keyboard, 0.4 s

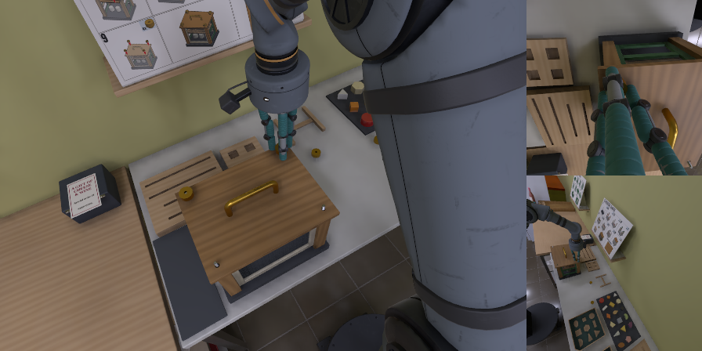R -1 457 381, 0 100 -1, 93 0 -38, 25. Base. Camera 670, -7 82 56, 100 9 0

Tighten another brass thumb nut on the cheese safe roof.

> e48 x25
